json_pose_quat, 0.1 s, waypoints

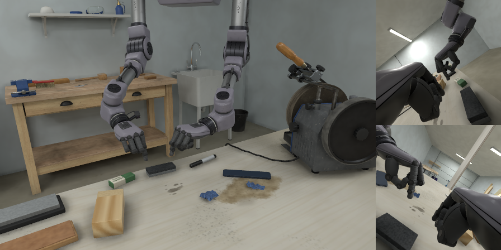R 495 -25 82, 18 38 -91, 62 67 41, 0, tips 21 44 80, 20 47 125, 5 44 74, -11 40 66, -27 38 60. L 444 61 86, 42 -41 -81, -62 52 -59, 0, tips 21 -44 80, 20 -48 125, 5 -44 74, -11 -40 67, -27 -38 60. Base. Camera 1239 347 468, -91 -27 -32, -28 96 -2
{"right": {"position": [0.495, -0.025, 0.082], "rotation": [0.017, 0.341, 0.915, 0.216], "gripper": 0.000, "thumb": [0.021, 0.044, 0.080], "index": [0.020, 0.047, 0.125], "middle": [0.005, 0.044, 0.074], "ring": [-0.011, 0.040, 0.066], "little": [-0.027, 0.038, 0.060]}, "left": {"position": [0.444, 0.061, 0.086], "rotation": [0.111, -0.397, 0.864, -0.290], "gripper": 0.000, "thumb": [0.021, -0.044, 0.080], "index": [0.020, -0.048, 0.125], "middle": [0.005, -0.044, 0.074], "ring": [-0.011, -0.040, 0.067], "little": [-0.027, -0.038, 0.060]}, "base": [0.000, 0.000, 0.000]}

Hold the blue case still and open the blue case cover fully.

{"right": {"position": [0.495, -0.024, 0.083], "rotation": [0.015, 0.341, 0.915, 0.215], "thumb": [0.021, 0.045, 0.080], "index": [0.020, 0.047, 0.124], "ring": [-0.012, 0.040, 0.067]}, "left": {"position": [0.445, 0.061, 0.086], "rotation": [0.112, -0.398, 0.864, -0.288], "index": [0.021, -0.048, 0.125], "middle": [0.005, -0.043, 0.076], "ring": [-0.012, -0.040, 0.066]}, "base": [0.001, -0.006, 0.067]}
